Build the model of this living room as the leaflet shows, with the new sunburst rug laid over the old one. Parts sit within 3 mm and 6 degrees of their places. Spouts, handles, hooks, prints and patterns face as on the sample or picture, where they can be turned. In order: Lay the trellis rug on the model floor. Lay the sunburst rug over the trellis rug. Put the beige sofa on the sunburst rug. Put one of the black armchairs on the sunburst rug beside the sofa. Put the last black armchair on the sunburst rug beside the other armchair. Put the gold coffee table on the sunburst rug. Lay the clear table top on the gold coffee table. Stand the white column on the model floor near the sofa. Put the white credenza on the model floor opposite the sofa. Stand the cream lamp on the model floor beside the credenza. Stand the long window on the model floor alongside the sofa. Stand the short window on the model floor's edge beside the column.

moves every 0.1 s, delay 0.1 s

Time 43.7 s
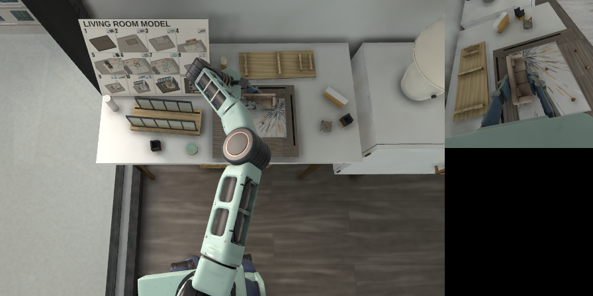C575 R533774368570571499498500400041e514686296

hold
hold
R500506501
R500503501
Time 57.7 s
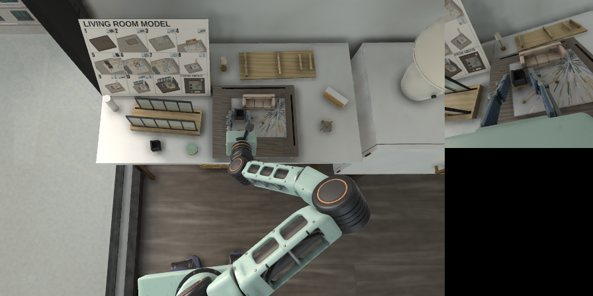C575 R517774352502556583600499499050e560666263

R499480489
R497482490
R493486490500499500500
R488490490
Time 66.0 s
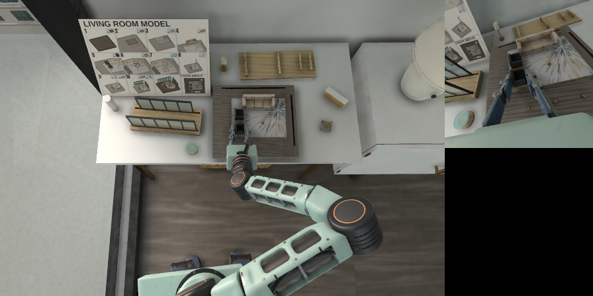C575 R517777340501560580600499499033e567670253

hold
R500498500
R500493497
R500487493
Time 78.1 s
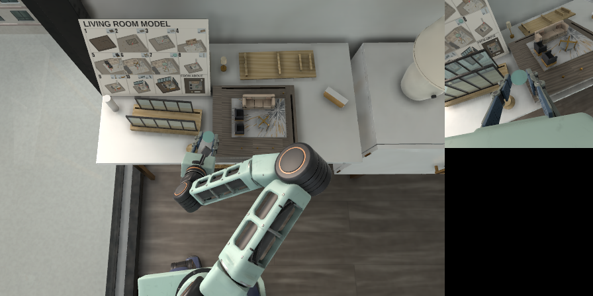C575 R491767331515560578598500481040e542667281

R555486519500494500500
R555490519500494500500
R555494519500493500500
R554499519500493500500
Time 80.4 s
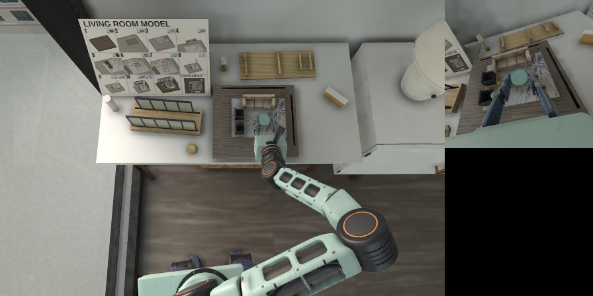C575 R539773346500560580600500501040e569661246

R500505500
hold
hold
hold
hold
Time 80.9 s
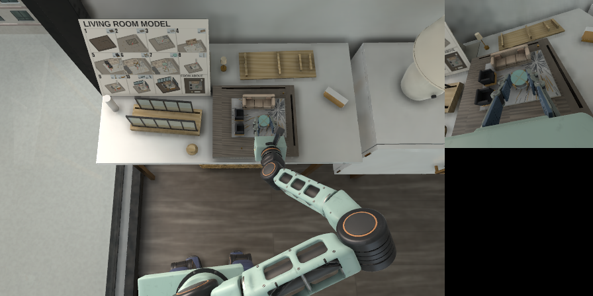C575 R539775346500560580600500501040e569663246

R500501500
hold
hold
R500501500500500500518
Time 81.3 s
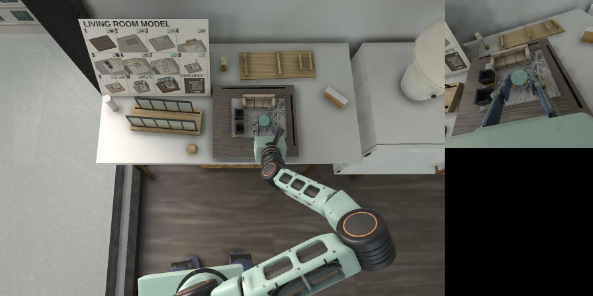C575 R539775346500560580600500501040e569663246

hold
hold
hold
hold
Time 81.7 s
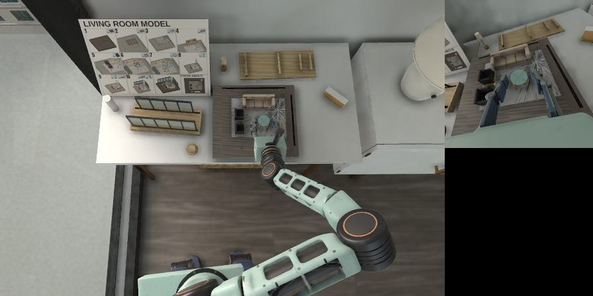C575 R539775346500560580600500501058e569663246

hold
R500497498
R500493496
R500487493e497483496
R500481491e496477493
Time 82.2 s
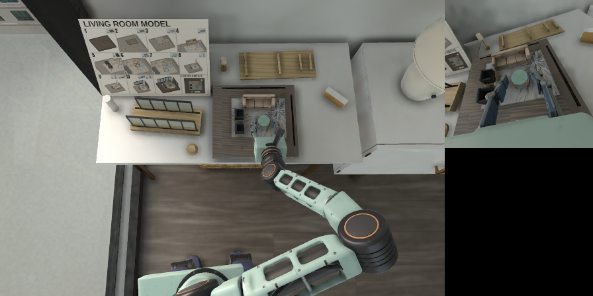C575 R539773345500560580600500501058e569662245

R497479492e496478492
R493481494
R487484497500499500500
R481485499500498500500
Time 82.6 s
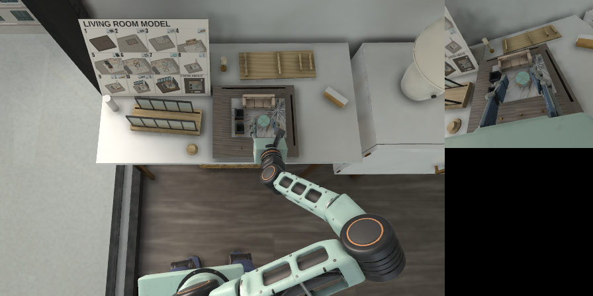C575 R537765342500560580600500501058e567653243

R475486499
R469487500500498500500
R464489501500498500497
R460490502501498500500
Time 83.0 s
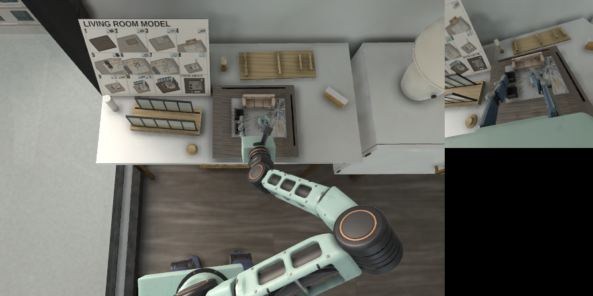C575 R525758342497560580600500504058e563647246

R455491503501498500497
R452492503500497500500e478493528
R449493504500497500500e475495531
R446494505501497500500e473499533
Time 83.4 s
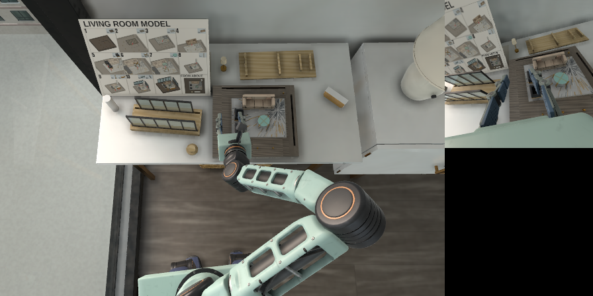C575 R502754344494559580600500508054e552643260

R444495505501497500500
R443496505500497500497
R442497506500497500496
R441498507501497500500
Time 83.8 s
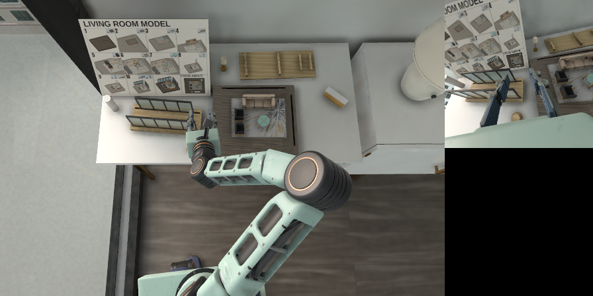C575 R477752346491558581599499512050e539644274

R442499507501497500500
R442499507501496500500
R442500508
R442500508501497501500
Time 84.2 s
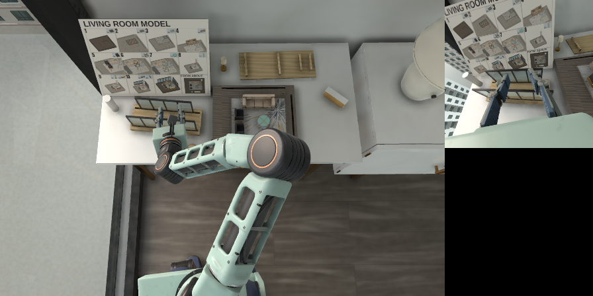C575 R451752350487557581599499516050e522649287

R444501507501496501500
R447502508
R450503508500497500500
R452504508500497500500
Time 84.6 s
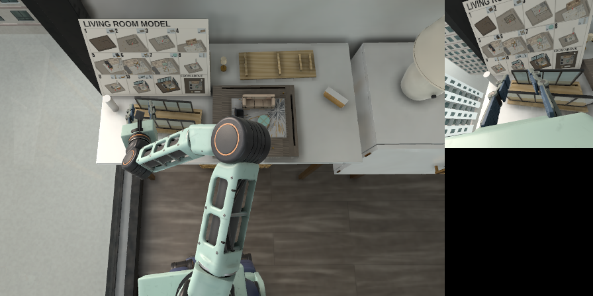C575 R430753353484557581598500520050e509654293

R457504507501497500500
R461505507
R465506507500498501500
R469507507500498501500
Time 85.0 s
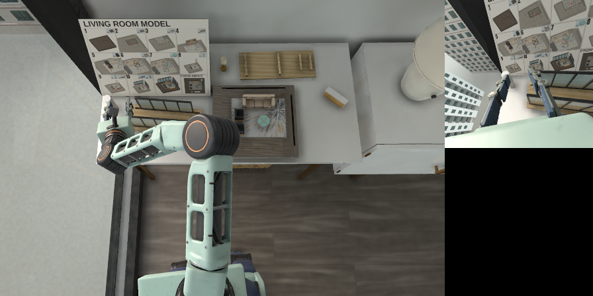C575 R412755356482556581597499523050e494659297

R476507507
R483507506501499500500
R489506505
R494505503
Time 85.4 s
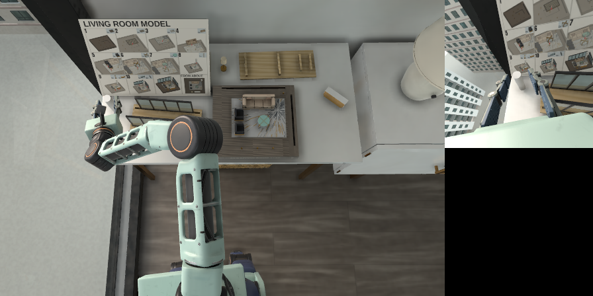C575 R402758359480556581597499525050e485665298

R498504502
hold
hold
hold
hold
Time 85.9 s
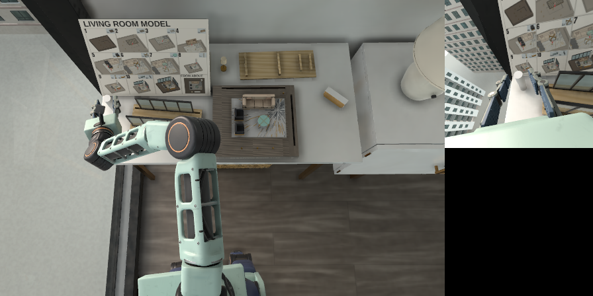C575 R401759360480556581597499525050e485666298

R499503502
R497508504
R496513507499499500500
R496515508
R496518510
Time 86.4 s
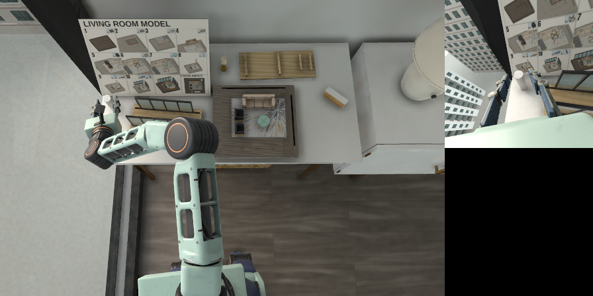C575 R400763362479556580597499525050e483670299

R496520510
R497519510
R498514507500500501500
R499508504
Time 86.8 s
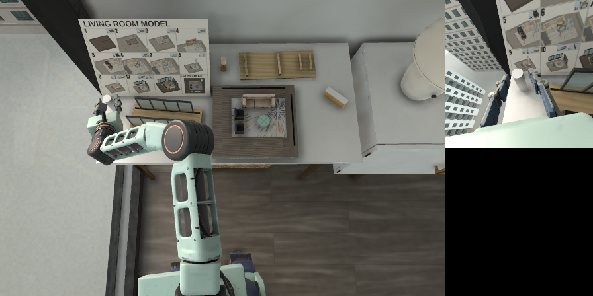C575 R399771366479556580597499526050e480677299

hold
hold
R500499500500500500481
hold
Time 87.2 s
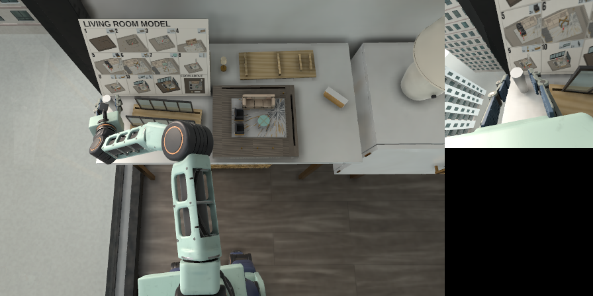C575 R399773367479556580597500526050e480678299

hold
hold
R500500500500500500485
hold
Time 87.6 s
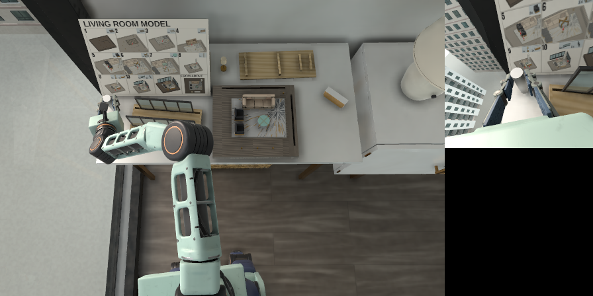C575 R399773367479556580597500526031e480678299

hold
hold
hold
hold
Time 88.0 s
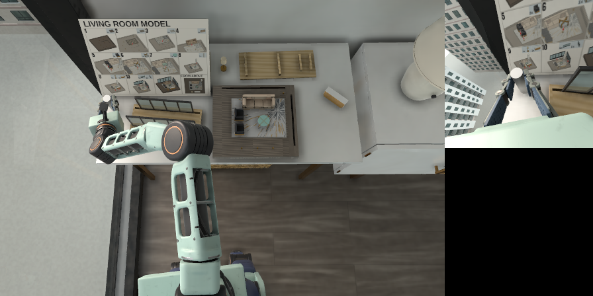C575 R398773367479556580597500526025e480678299

R500499500
R500491499
R500484499
R500488500
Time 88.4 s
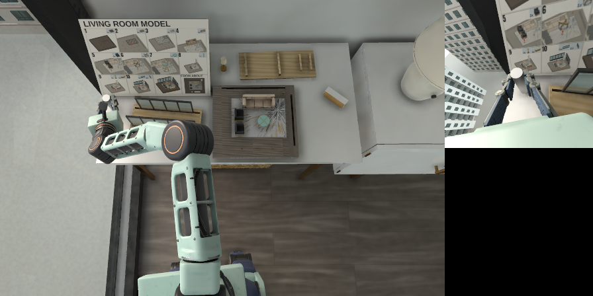C575 R398770367479556580597500526025e481676299

hold
hold
R500500500
R500498500
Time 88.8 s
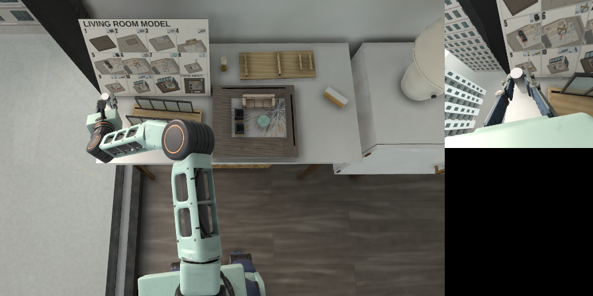C575 R398768367479556580597500525025e481674299

R500489500
R500477500
R500462500
R501451500
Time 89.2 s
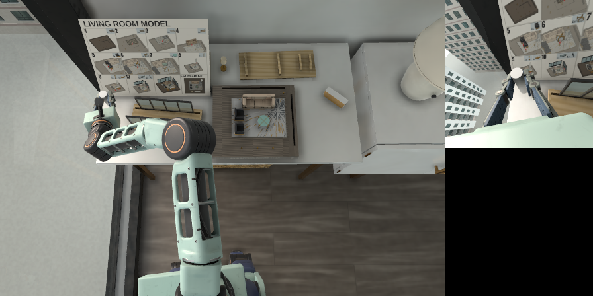C575 R398761367479556580597500526025e482670299

R501446500
R500448500
R499458500
R500470500
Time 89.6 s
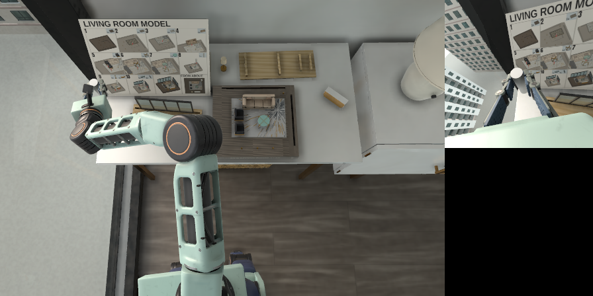C575 R398737367479556580597500525025e486651294

R500485500
R500495501
hold
hold
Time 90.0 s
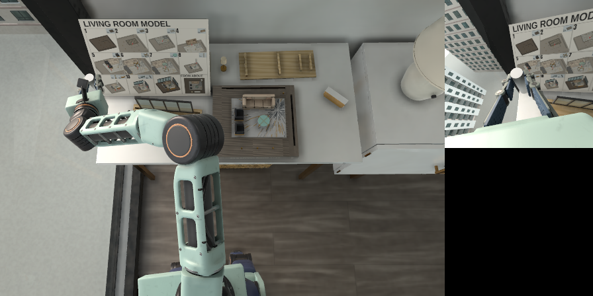C575 R399733367479556580597500525025e487648293

hold
B500499500
B500496500
B500493500
B501489500
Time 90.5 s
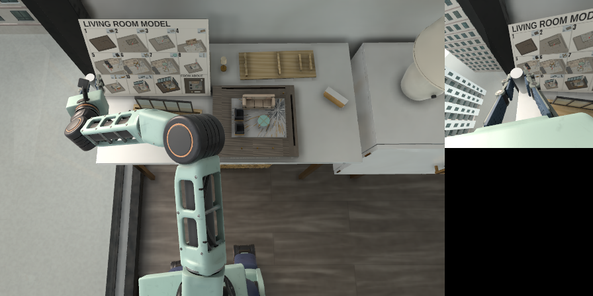C575 R400733367479556580597500525025e488648293

B501486500
R500500500 B501484500
B501481500
B501478499
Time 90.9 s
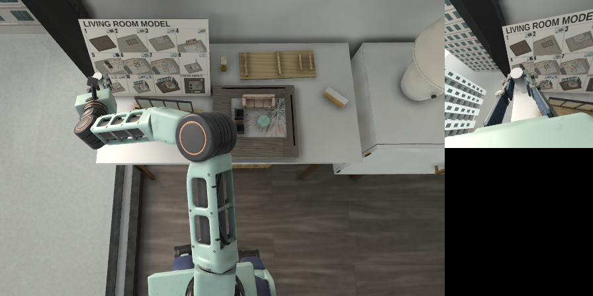C575 R407733368479556580597500525025e495648294

B501476499
B501474500
B502471500
B502469500
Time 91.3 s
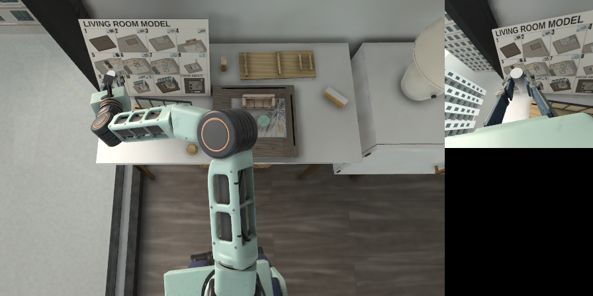C575 R418733370479556580597500525025e506648296

B502468499
B501466499
B501464500
B502463500
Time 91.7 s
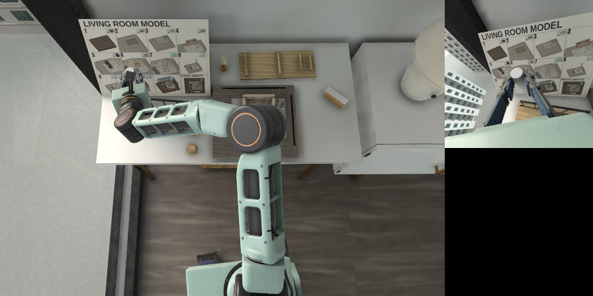C575 R433733373479556580597500525025e521648298

B502462499
B502462499
B502461500
B502461500
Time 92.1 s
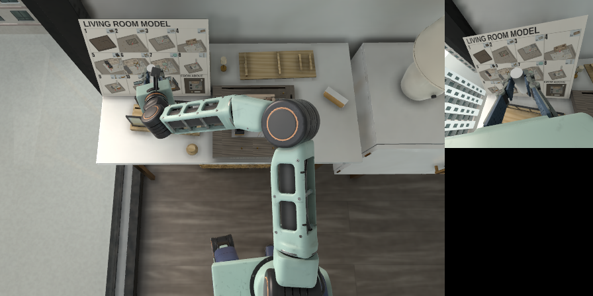C575 R448733375479556580597500525025e533648300

B502460499
B502461499
B502461500
B502462500
